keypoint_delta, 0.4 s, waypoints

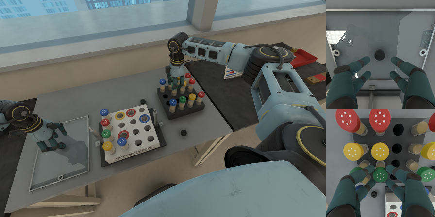R 63 485 514, 0 100 0, 34 0 -94, 23, tips 19 -20 131, 19 20 131, -19 20 131, -19 -20 131. L -453 540 222, 0 100 0, -32 0 95, 43, tips 19 29 131, 19 -30 131, -19 -30 131, -19 30 131. Base. Camera 608, 0 81 59, 100 0 0

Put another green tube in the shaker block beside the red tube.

R500506500504499488495500513t500507500i500492500m500494500r500508500 L500500500498500504501500495t500500500i500500500m500500500r500500500 B500500500
